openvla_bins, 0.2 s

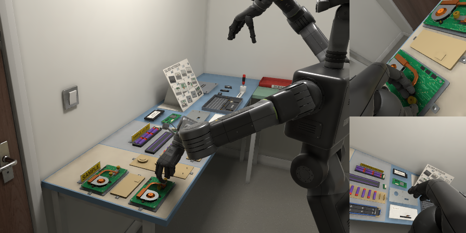R 280 -325 1306, -2 93 37, -70 -28 65, 96, tips 15 -12 123, 21 106 124, 4 106 125, -13 107 122, -28 104 102. L -37 243 1244, -3 92 39, 67 -27 69, 18, tips 15 -31 124, 23 -64 125, 7 -63 125, -10 -40 66, -21 -39 60. Base. Camera 725, 3 -93 -37

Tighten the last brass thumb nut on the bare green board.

128 128 128 128 128 128 255 128 128 128 128 128 128 128 128 128 128 128 128 128 128 128 128 128 128 129 59 99 46 128 128 128 128 128 128 128 128 128 128 128 128 128 128 128 128 128 128
